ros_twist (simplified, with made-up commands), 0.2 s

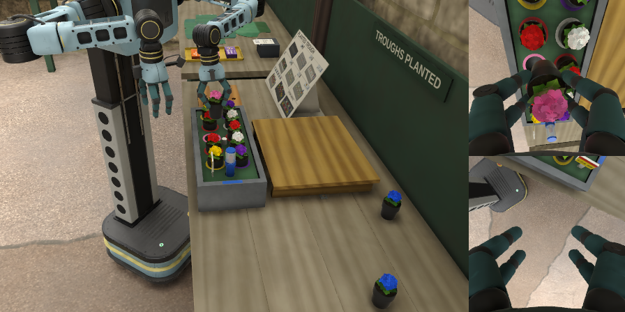R 362 -300 327, 0 0 -100, 87 -48 0, 62, tips 18 -39 131, 19 39 131, -19 39 131, -19 -39 131. L 385 -37 228, 15 -2 -99, 77 62 11, 35, tips 19 25 130, 19 -26 131, -19 -26 131, -19 26 131. Base. Camera 1039 -1033 862, -41 70 -59, 86 51 2

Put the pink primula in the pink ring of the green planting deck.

right_twist: {linear: {x: 0.000, y: 0.000, z: 0.000}, angular: {x: 0.00, y: 0.00, z: 0.00}}
right_gripper: {position: 0.062}
right_thumb: {thumb_x: 0.000, thumb_y: 0.000, thumb_z: 0.000}
right_index: {index_x: 0.000, index_y: 0.000, index_z: 0.000}
right_middle: {middle_x: 0.000, middle_y: 0.000, middle_z: 0.000}
right_ring: {ring_x: 0.000, ring_y: 0.000, ring_z: 0.000}
left_twist: {linear: {x: 0.005, y: -0.061, z: -0.161}, angular: {x: 0.00, y: 0.00, z: 0.00}}
left_gripper: {position: 0.020}
left_thumb: {thumb_x: 0.000, thumb_y: 0.000, thumb_z: 0.000}
left_index: {index_x: 0.000, index_y: 0.000, index_z: 0.000}
left_middle: {middle_x: 0.000, middle_y: 0.000, middle_z: 0.000}
left_ring: {ring_x: 0.000, ring_y: 0.000, ring_z: 0.000}
cmd_vel: {linear: {x: 0.000, y: 0.000}, angular: {z: 0.00}}
